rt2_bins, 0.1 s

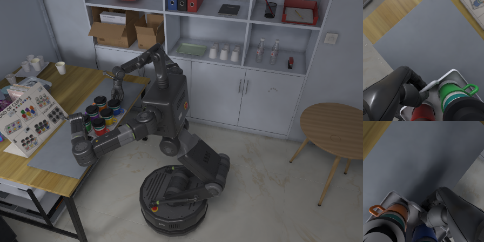R 489 -162 855, 8 77 -63, 11 -64 -76, 0, tips 16 42 124, 21 53 125, 3 50 124, -12 51 121, -27 53 109. L 488 169 854, 7 -76 -64, -12 -64 76, 0, tips 16 -41 123, 21 -51 125, 5 -49 122, -12 -47 121, -28 -51 109. Base. Camera -478 1206 2094, 24 -71 -66, -95 -31 -1

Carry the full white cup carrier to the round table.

0 128 128 128 128 128 128 255 128 128 128 128 128 128 128 128 128 128 128 128 128 128 128 128 128 128 128 128 128 255 128 128 128 128 128 128 128 128 128 128 128 128 128 128 128 121 118 116
